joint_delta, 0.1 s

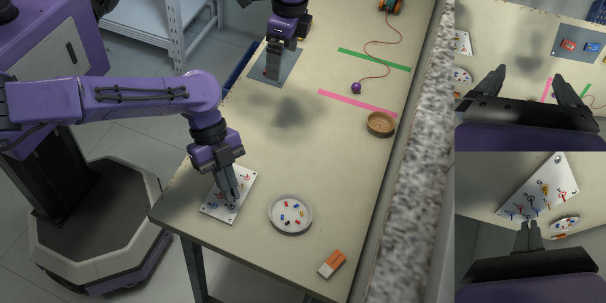R joints 130 4 50 91 76 81 -94, 573 -53 45, 47 -31 -83, 56 83 1, 5. L joints 150 14 18 79 6 -91 42, 558 236 156, 0 0 -100, 0 100 0, 94. Torso joints 569. Camera 745 -421 740, -26 53 -81, 90 43 0

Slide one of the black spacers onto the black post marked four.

R509508492547467471525499 L500500500501499501500500
